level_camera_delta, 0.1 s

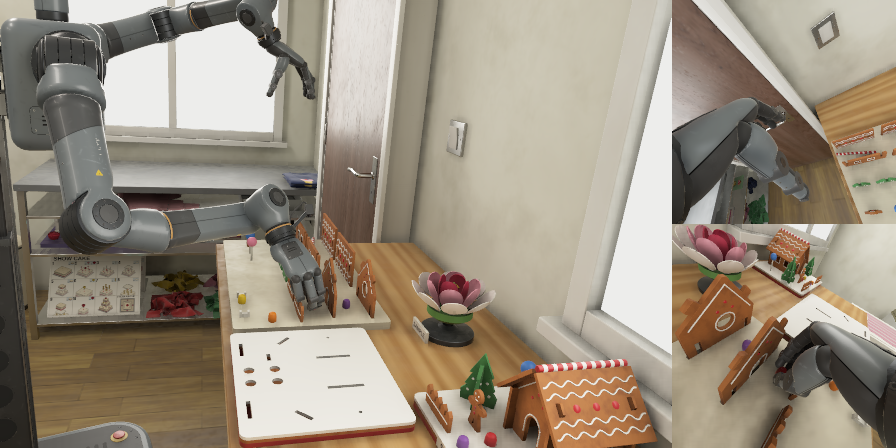R -14 476 1018, 24 96 12, 46 0 -89, 7, tips 17 35 123, 25 58 125, 6 58 125, -13 40 64. L -115 84 1462, 0 100 0, -89 0 -47, 96, tips 17 13 122, 29 -106 123, 6 -107 125, -18 -107 121. Base. Camera 513, 2 29 96, 100 -8 0

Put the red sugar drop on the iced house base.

R500492499500500500493t501508497i500496499m500495498r500500497 L500500500 B500500500
